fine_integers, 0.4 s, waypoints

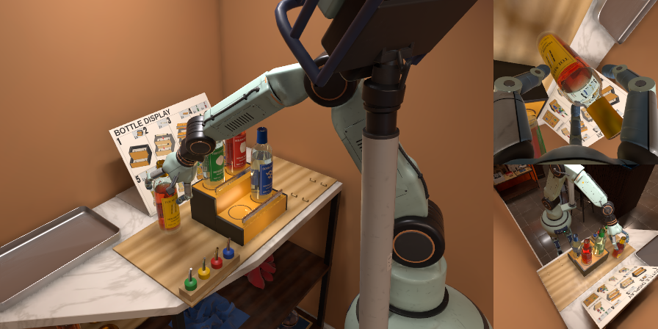R 563 276 167, 57 13 -81, 79 17 59, 88, tips 0 -52 147, 45 26 147, -45 26 147. Base. Camera -332 705 806, 67 -54 -51, -63 -78 -1
56287,27574,16726,16839,20798,6823,8816,0,-5199,14700,4528,2625,14656,-4517,2557,14655,0,0,0

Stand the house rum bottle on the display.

56763,27698,14382,16834,20783,6858,8836,0,-5201,14705,4553,2647,14657,-4549,2567,14656,8,-3,0
